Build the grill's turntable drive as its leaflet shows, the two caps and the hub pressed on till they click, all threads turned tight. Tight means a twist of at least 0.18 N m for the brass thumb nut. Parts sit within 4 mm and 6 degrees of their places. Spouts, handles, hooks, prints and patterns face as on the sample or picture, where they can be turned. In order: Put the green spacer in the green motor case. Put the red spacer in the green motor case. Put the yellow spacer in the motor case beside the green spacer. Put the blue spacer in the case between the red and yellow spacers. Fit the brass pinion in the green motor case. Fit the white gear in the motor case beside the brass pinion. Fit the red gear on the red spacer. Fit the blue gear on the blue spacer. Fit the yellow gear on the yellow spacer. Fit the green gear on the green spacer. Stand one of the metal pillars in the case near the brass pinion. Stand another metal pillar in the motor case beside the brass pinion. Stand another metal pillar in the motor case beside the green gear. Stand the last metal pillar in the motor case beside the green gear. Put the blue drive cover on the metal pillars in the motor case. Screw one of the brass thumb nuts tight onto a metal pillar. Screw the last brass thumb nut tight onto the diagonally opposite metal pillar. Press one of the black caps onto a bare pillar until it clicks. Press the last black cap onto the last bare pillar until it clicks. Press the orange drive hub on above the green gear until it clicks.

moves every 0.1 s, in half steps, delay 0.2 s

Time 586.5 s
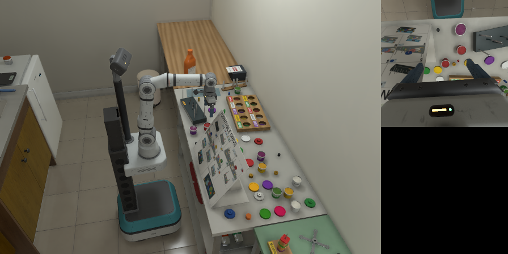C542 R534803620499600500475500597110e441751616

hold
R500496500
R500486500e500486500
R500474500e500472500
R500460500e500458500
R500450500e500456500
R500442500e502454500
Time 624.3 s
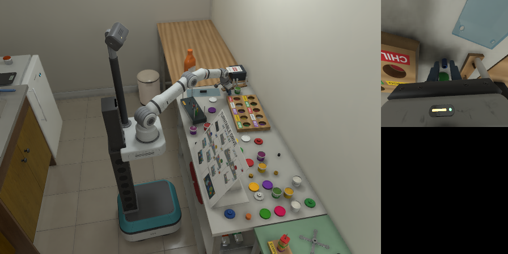C542 R586865754531593518449500586025e502784682

hold
hold
hold
hold
hold
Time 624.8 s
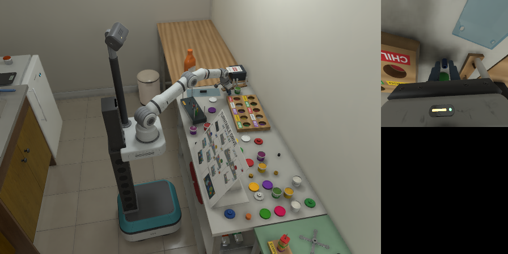C542 R586865754531593518449500586017e502783682

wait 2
R500482500
R496462498500502500500
R486430489500506500500
R471412475500508500500
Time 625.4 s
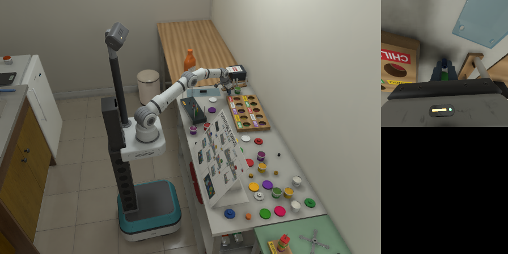C542 R586863754531593518449500586014e502783682

R452404460500508500500
R436416445500508500500
R425430435500508500500
R419442431500508502500
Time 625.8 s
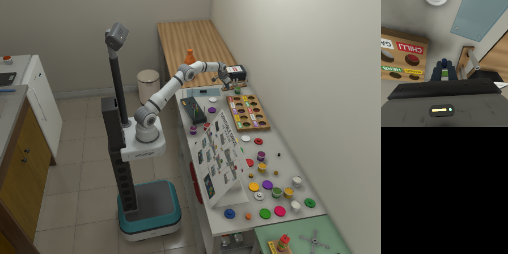C542 R579846748532593517454500589014e497767678

R415454428500508502500
R411462426498508502500
R409470426498510500500
R409474424498510500500
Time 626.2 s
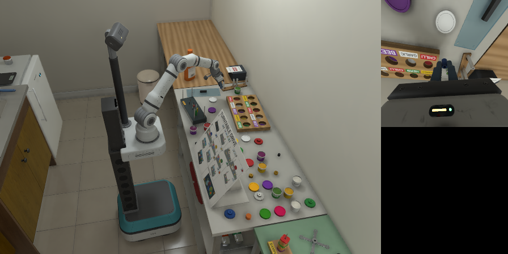C542 R563835734533593516459499591014e485743667

R409482424500508502500
R409486422500508502500
R407490422500508502500
R407494422498510500500
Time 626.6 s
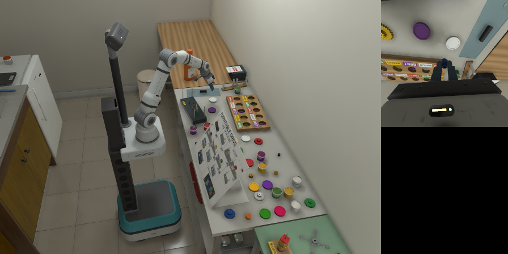C542 R545830719534593514464499593014e471728655

R407500422498508500500
R409506424498508502500
R411512426500508502500
R417518431500508502500
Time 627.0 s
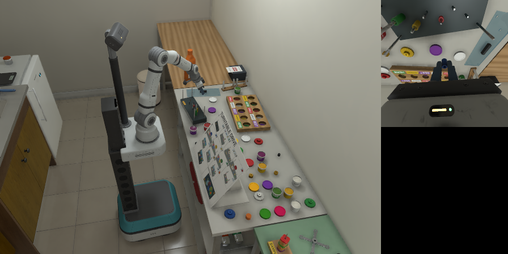C542 R526829703535593511470500595014e457719643

R440524449500506500500
R465524469498504500500
R486518489
R496510496500502502500
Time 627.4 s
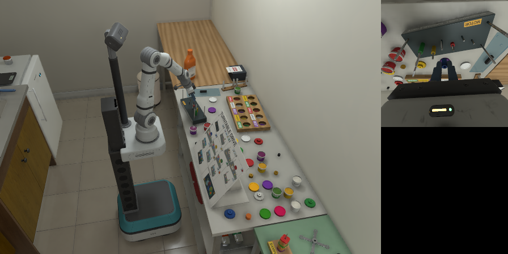C542 R511833691535593510474500597014e448714633

hold
hold
hold
hold
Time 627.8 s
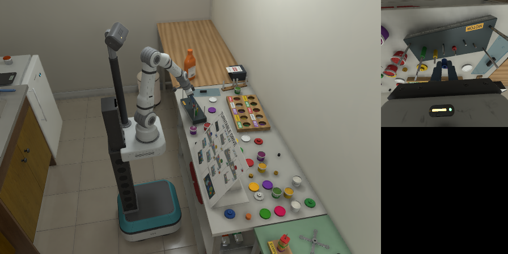C542 R510835690535593509475500597014e447714633

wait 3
R498508500
R496518498
R496524498
R498524500
R500520500
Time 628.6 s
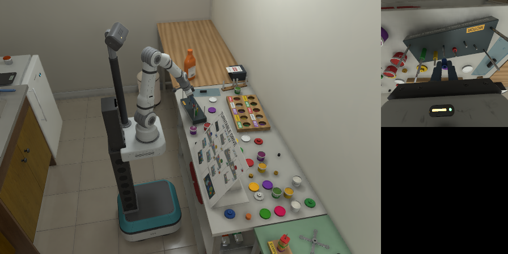C542 R510837690535593509475500597014e448715634

R500516500
R500512500
R500512500
hold
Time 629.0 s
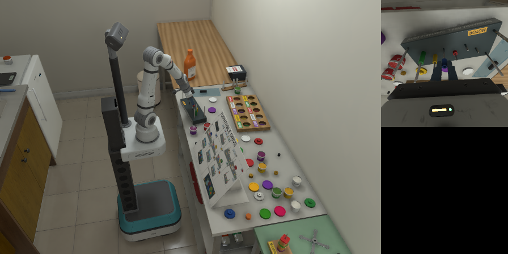C542 R510841690535593509475500597014e450715637

hold
hold
R500516500
R502534500
R502550500
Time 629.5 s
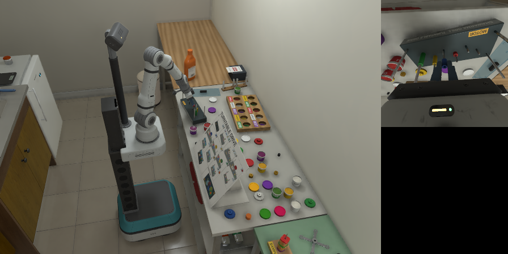C542 R510842690535593509475500597014e451716638

R502552500
R502542500
R502526500
R502510500
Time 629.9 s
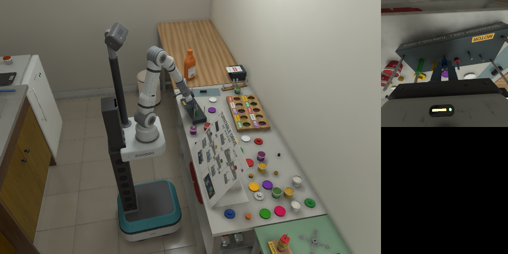C542 R510850690535593509475500597014e456718644

hold
hold
R502502500500500500510
R502498500500500500509
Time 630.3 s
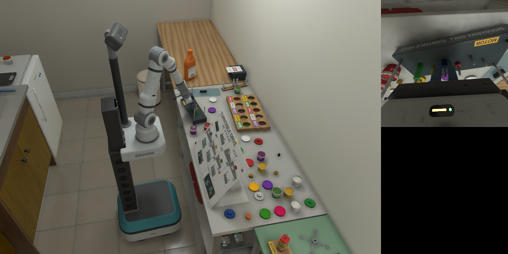C542 R510853690535593509475500597014e458720646

R502486500
R500466500
R498438498500498500500
R498418500500494500509
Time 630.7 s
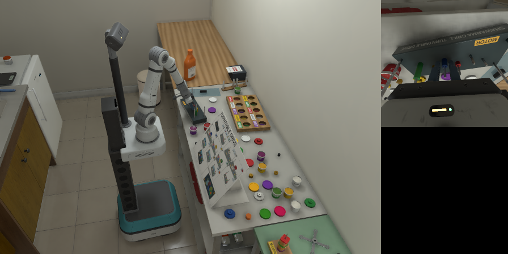C542 R510853690535593509475500597023e457719645

R500404500500482500500
R500396502498470500500
R498392502498462500500
R498392502500460500500
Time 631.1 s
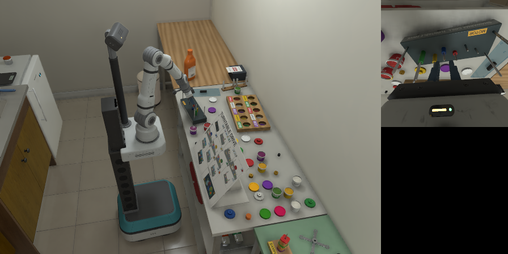C542 R510838690534593511470500595023e449715635

R498394500500460500500
R500394500498460500500
R502394498498460500500
R502394498498460500500
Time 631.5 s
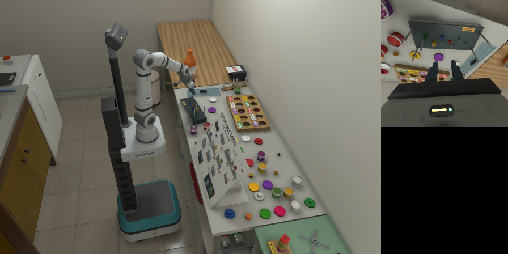C542 R509816690530593519447500585032e438712621

R502394496498460500500
R502394494498460500500
R506398490500462500500
R507406488500464500500
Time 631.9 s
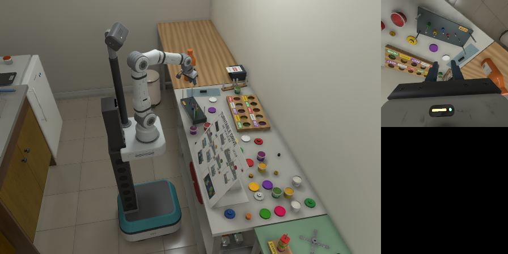C542 R510795690524594526426500567032e431712614

R507432486498472500500
R507460488498482500500
R506486494
R504496496
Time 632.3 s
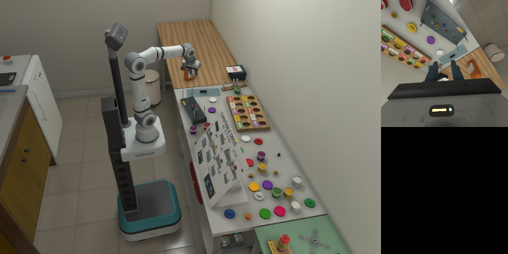C542 R511777688516594531412500547032e428712612

R500500500500500500500
R500500500
hold
B499500501
B497500506
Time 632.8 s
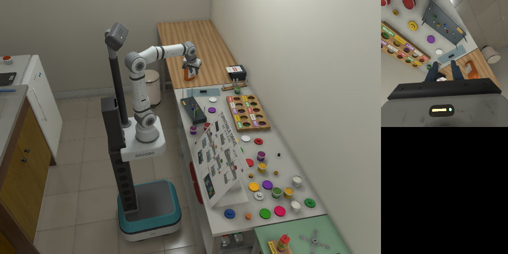C542 R512775687515594531410500544032e429712612

B494500513
B491500524
R496500500 B488500534
B485500544
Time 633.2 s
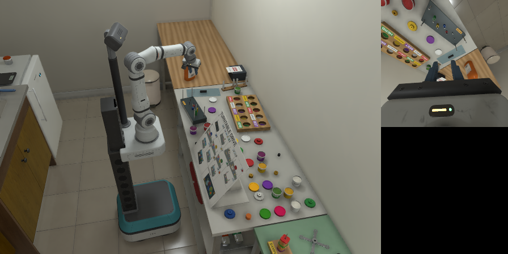C542 R510775687515594531410500543032e427712612

B482499553
R498498500 B479499563
B476499572
R498500502500498500500 B473499581
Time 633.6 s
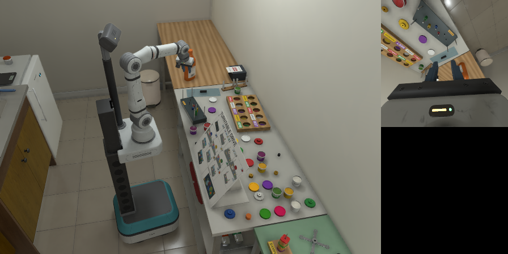C542 R497775692512594532407500536032e422712611

B471498590
B470498599
B468497606
B466496613
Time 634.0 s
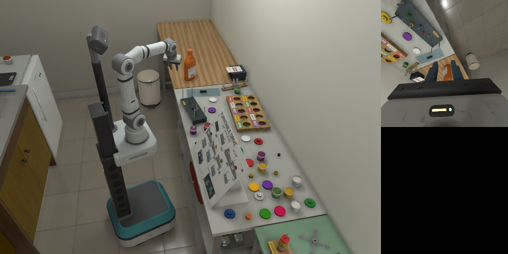C542 R473775699507594534402500521032e412712608

R498500499 B464495619
B463496621
B462496623
B460494628
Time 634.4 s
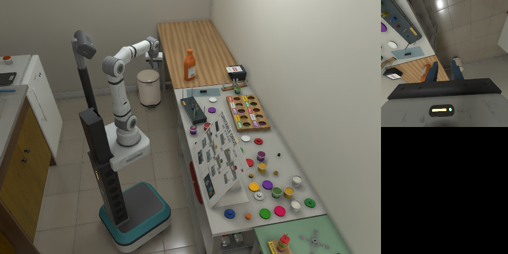C542 R440775704500594534400500499032e400712602

B459493634
B463496634
B463493633
B455485614
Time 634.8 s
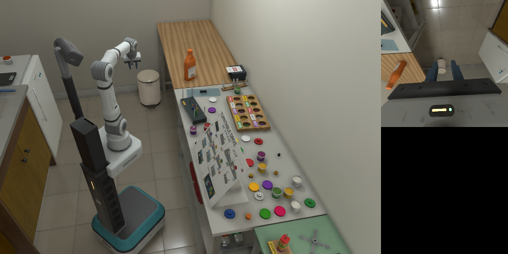C542 R399774700491594534404500473032e388712591

B456490600
B459498589
R486512525 B459494590
R502500499 B459490584
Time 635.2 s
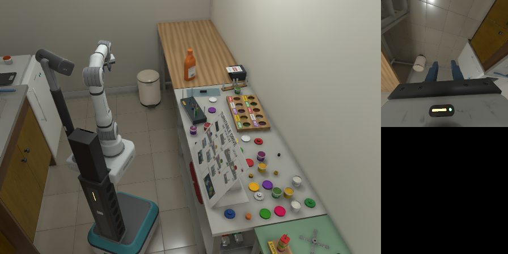C542 R356773686481594530416500445032e378712580

B466496576
B469497578
B469491566
B471490561
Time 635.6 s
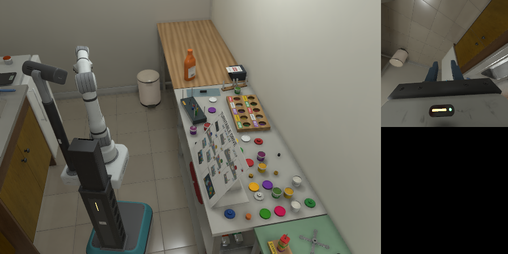C542 R323774664474594523432500426032e371712565

R518490491 B476494557
B478493557
B477489546
B482491541
